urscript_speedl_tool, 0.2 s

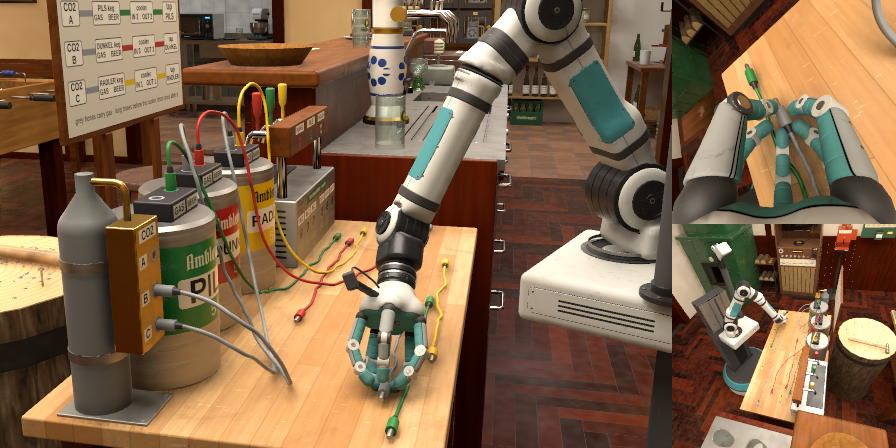R 71 524 1035, -14 69 -71, 14 73 67, 26, tips 0 -25 146, 21 -7 146, 11 15 145, -13 14 145, -21 -7 146. Base. Camera 547, 0 27 96, 100 0 0

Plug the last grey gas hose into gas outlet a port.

speedl(in_tool([0.000, 0.000, 0.000, 0.00, 0.00, 0.00]), a=5)
rq_move(210)
set_thumb([0.000, 0.010, -0.001])
set_index([-0.023, 0.010, 0.000])
set_middle([-0.014, -0.021, 0.001])
set_ring([0.014, -0.021, 0.001])
set_little([0.023, 0.006, 0.000])
set_base([0.000, 0.000, 0.00])
